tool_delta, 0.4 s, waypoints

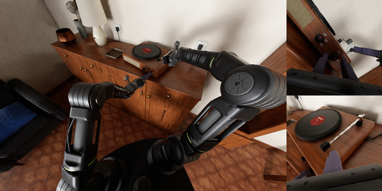R 163 437 665, -20 64 74, 97 0 26, 0. L 40 519 613, 64 0 76, 59 -64 -50, 40. Camera 564, 0 80 60, 100 0 0

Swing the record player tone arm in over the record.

R500500500500500500501 L508506452500500500500
